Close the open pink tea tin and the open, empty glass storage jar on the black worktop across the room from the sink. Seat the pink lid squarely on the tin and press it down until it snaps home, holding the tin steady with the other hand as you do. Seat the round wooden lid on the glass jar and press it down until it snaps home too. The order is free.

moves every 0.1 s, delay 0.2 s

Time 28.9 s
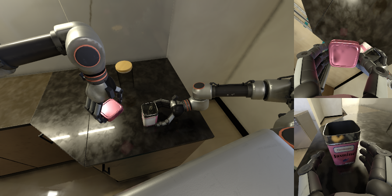C550 R509637335406531487486500599088t500443646i523548647m500548647r477548647e629572315 L469593316499600499555501583076t500549645i523457647m500456647r477457647e391541293 E480550

Rt500509499i500501500m500501500r500495500 L549506521501476500500
Rt500510500m500504500r500495500 L549505521501476500500
Rt500511500r500500499 L548505521501476499500
Rt500506500i500493499m500493499r500495499 L548506521501476499500
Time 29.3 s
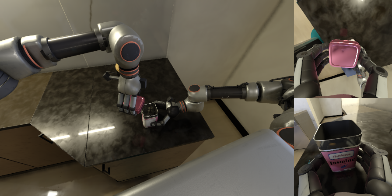C550 R506638334406531487487500599075t500451645i523543647m500544647r477540647e628573316 L491595326499600499522501598076t500549645i523457647m500456647r477457647e412541301 E480550

Rt500514499i500486499m500487499r500488499 L545506520502478500500
Rt500521497i500484498m500484498r500482498 L536504516502483500500
Rt500522497m500487499 L525502510501488499500
Rt500525496i500486498m500485498r500482497 L512501505501493499500
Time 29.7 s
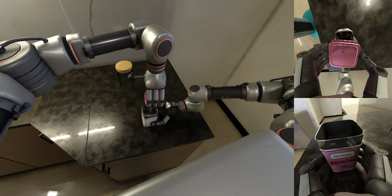C550 R506638334406531488487500599068t500453645i523539646m500540646r477540646e627573316 L511598334499600499487501599076t500549645i523457647m500456647r477457647e433541304 E480550

hold
hold
hold
hold
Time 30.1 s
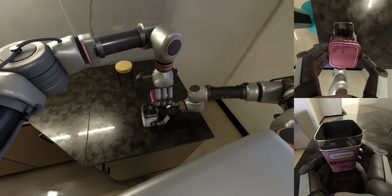C550 R506638334406531488487500599068t500453645i523538646m500539646r477539646e628573316 L513598335499600500483500599076t500549645i523457647m500456647r477457647e436542305 E480550

L492506497501499499500
L482514494502497499500
L475522492502495498500
L474527491502495498500
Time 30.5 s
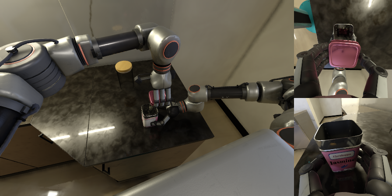C550 R506638334406531488487500599068t500453645i523538646m500539646r477539646e628573316 L509601334500600502481498598076t500549645i523457647m500456647r477457647e431543305 E480550

L483527494502497498500
L493523497502499498500
L499517499
L500513500
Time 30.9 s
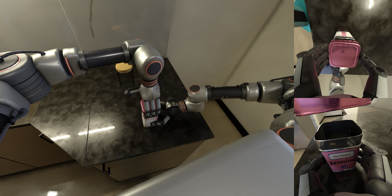C550 R506638334406531488487500599068t500453645i523538646m500539646r477539646e628573316 L502612331504600505476496597076t500549645i523457647m500456647r477457647e421549304 E480550

L500510500
L500507500
L501504502
L502501504
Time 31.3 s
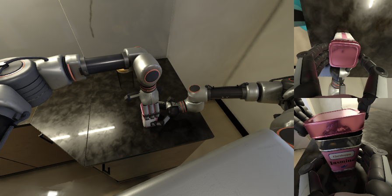C550 R506638334406531488487500599068t500453645i523538646m500539646r477539646e628573316 L502617332504600505476496597076t500549645i523457647m500456647r477457647e421551304 E480550

L503500505
L503500505
L502501504498499502500
L501503503495500504500
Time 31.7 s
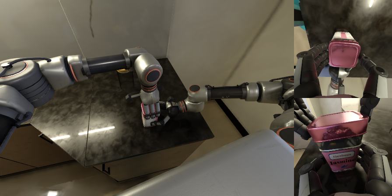C550 R506638335406531488487500599068t500453645i523539646m500539646r477539646e628573316 L503617333503600504476496597076t500549645i523457647m500455647r477457647e422552304 E480550

L500504501496500503500
L499505499
L499504498
hold
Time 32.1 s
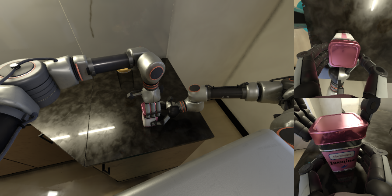C550 R506638334406531488487500599068t500453645i523538646m500539646r477539646e628573316 L502619333500600500476500597076t500549645i523457647m500456647r477457647e425553304 E480550

hold
L500505500
L500509500
L500509500
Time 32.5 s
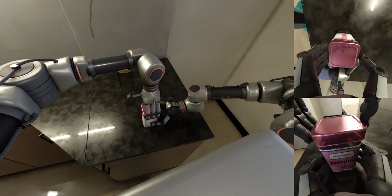C550 R506638334406531488487500599068t500453645i523538646m500539646r477539646e628573316 L502620333500600500476500597076t500549645i523457647m500456647r477457647e425553305 E480550

L500508501
L500508501
hold
hold
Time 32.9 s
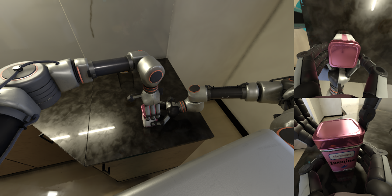C550 R506638335406531488487500599068t500453645i523538646m500539646r477539646e628573317 L502621333500600500476500597076t500549645i523457647m500456646r477457647e425554305 E480550

L500504501
L500501500
L500499500
L500498500
hold
L500498500
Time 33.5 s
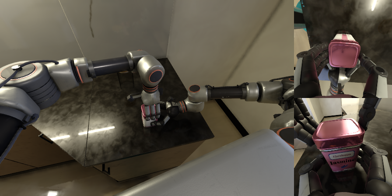C550 R506637334406531488487500599068t500453645i523538646m500539646r477539646e628573316 L502621332500600500476500597076t500549645i523457647m500456647r477457647e425554304 E480550

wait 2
Rt500519498i500490499m500490499r500487499 L500500500t500479498i500511499m500511499r500511499
R500500500t500506500i500497500m500497500r500496500 Lt500493500i500504500m500504500r500504500
Rt500499500i500501500m500501500r500501500 L500500500t500501500i500499500m500499500r500499500
Rt500499500i500501500m500501500r500501500 L500498500t500501500i500499500m500499500r500499500
Rt500499500i500502500m500502500r500502500 L500490500t500501500i500498500m500498500r500498500
R501499500t500498500i500502500m500502500r500502500 L500480500t500502500i500498500m500498500r500498500
R508497501t500495500i500507500m500507500r500507500 L500468500t500505500i500493500m500494500r500493500
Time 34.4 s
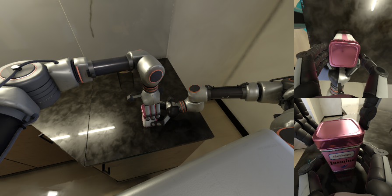C550 R506638334406531488487500599072t500451645i523540646m500541646r477541646e628573316 L502619332500600500476500597080t500551645i523455647m500454647r477455647e425553304 E480550

R517495502t500489500i500514500m500513500r500513500e512496487 L500458500t500508500i500489500m500490500r500489500
R528491504t500486500i500518500m500517500r500517500e518494479 L501454500t500506500m500492500
R536488505t500486500i500516500m500516500r500515500 L501456500
R538484505t500493500i500511500m500511500r500511500 L501465500t500501500
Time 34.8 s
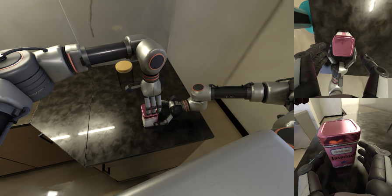C550 R513635335406531488487500599094t500442645i523553647m500553647r477553647e633571311 L502602332500600500476500597094t500557645i523446647m500445647r477445647e425543304 E480550

R535482505t500497500 L500477500
R525484503r500502500 L499489500
R515487502
R507493502 L500500500
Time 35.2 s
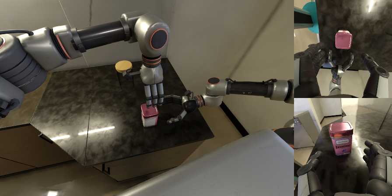C550 R528628337406531488487500599111t500435645i523564647m500564647r477564647e640562303 L502590332500600500476500597096t500558645i523444647m500444647r477444647e425537303 E480550

hold
hold
R499500500
hold
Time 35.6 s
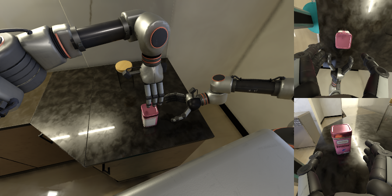C550 R530626337406531488487500599112t500434645i523564647m500564647r477564647e641561301 L502590332500600500476500597096t500558645i523444647m500444647r477444647e425537303 E480550

hold
hold
hold
hold
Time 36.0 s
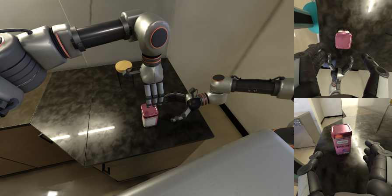C550 R529626337406531488487500599112t500434645i523564647m500564647r477564647e641561301 L502590332500600500476500597096t500558645i523444647m500444647r477444647e425537303 E480550

hold
hold
hold
hold
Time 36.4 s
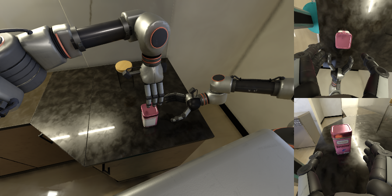C550 R529626337406531488487500599112t500434645i523564647m500564647r477564647e641561301 L502590332500600500476500597096t500558645i523444647m500444647r477444647e425537303 E480550

done
